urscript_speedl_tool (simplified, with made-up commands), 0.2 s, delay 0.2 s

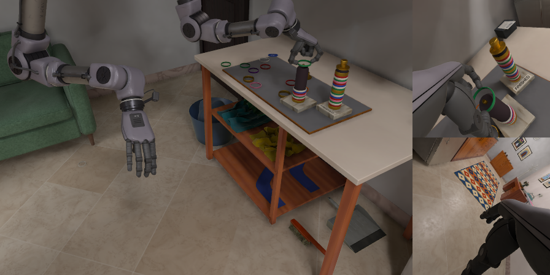R -201 597 712, -19 97 -15, 49 -4 -87, 96, tips 15 -12 123, 26 105 124, 5 106 125, -16 106 122, -40 102 103. L 333 521 1135, 0 100 0, -96 0 -27, 28, tips 15 -17 109, 24 -76 110, 5 -44 67, -12 -41 60, -27 -39 54. Base. Camera 1363, -2 59 80, 100 4 0

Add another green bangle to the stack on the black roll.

right: speedl(in_tool([0.000, 0.000, 0.000, 0.00, 0.00, 0.00]), a=5)
right: rq_move(0)
right: set_thumb([0.000, 0.000, 0.000])
right: set_index([0.000, 0.000, 0.000])
right: set_middle([0.000, 0.000, 0.000])
right: set_ring([0.000, 0.000, 0.000])
right: set_little([0.000, 0.000, 0.000])
left: speedl(in_tool([0.000, 0.000, 0.000, 0.00, 0.00, 0.00]), a=5)
left: rq_move(220)
left: set_thumb([0.000, 0.000, 0.000])
left: set_index([0.000, 0.000, 0.000])
left: set_middle([0.000, 0.000, 0.000])
left: set_ring([0.000, 0.000, 0.000])
left: set_little([0.000, 0.000, 0.000])
set_base([0.000, 0.000, 0.00])
